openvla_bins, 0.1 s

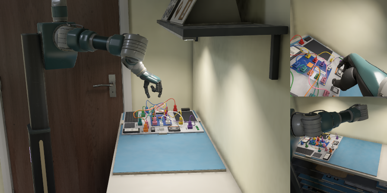R 46 -7 1818, 7 94 32, 100 -7 0, 24, tips 15 20 125, 15 73 126, 6 43 74, -10 40 66, -22 39 60. Camera 593, -3 -97 -23

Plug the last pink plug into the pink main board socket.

124 122 122 129 128 130 63 128 128 128 128 128 128 128 128 128 128 128 128 128 128 128
